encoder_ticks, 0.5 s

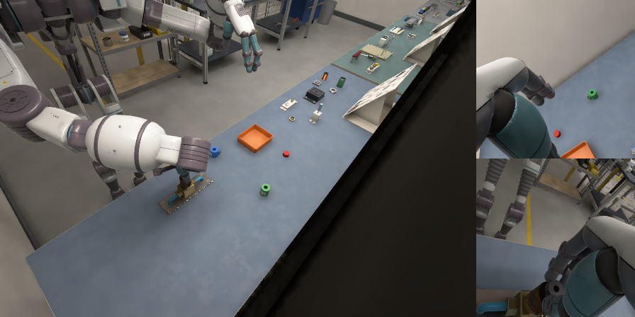R joints 95 6 -80 48 109 -104 -114, 751 65 126, 0 2 -100, -93 37 1, 17, tips 22 38 152, 34 76 155, 8 75 154. L joints 72 56 -18 115 61 -105 32, 649 381 424, 0 0 -100, -100 0 0, 119, tips 21 14 152, 30 -130 154, 6 -130 154. Torso joints 519. Camera 1213 -183 804, -43 50 -75, 68 73 9
3126,2114,1139,2590,3291,866,750,17,22,38,152,34,76,155,8,75,154,2863,2682,1845,3356,2740,849,2407,119,21,14,152,30,-130,154,6,-130,154,519

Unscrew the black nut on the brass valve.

3143,2072,1109,2537,3270,801,631,2,21,45,151,32,69,153,9,72,153,2861,2683,1848,3356,2741,851,2406,119,21,14,152,30,-130,154,6,-130,154,519
